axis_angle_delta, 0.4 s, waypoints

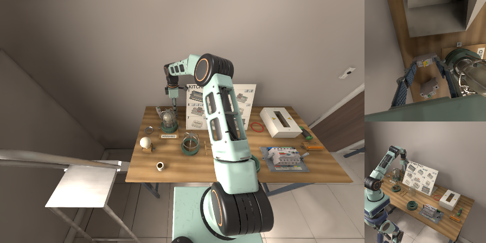R 637 189 77, 1 -1 -100, -99 -15 -1, 62. Base. Head 0 50. Camera -3 135 686, 64 0 -77, 0 -100 0

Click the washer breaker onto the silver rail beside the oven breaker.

position: 0.0 0.0 0.0; gripper: 3.5
base: 0.0 0.0 0.0
